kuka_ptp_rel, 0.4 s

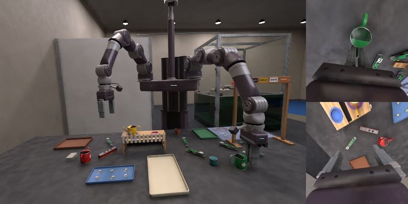R joints 2 49 10 87 1 34 76, 514 -202 197, -1 1 -100, 98 20 -1, 94. L joints 35 82 6 59 0 32 77, 468 470 30, 1 1 -100, -93 -37 -1, 13. Torso joints 850. Base. Camera 1123 322 352, -91 -38 -13, -38 92 -3

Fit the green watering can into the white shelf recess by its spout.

R: GRIP(94.0)
L: PTP_REL {A1 -0.05, A2 -0.07, A3 0.07, A4 0.09, A5 -0.32, A6 -0.16, A7 0.37}
L: GRIP(0.1)
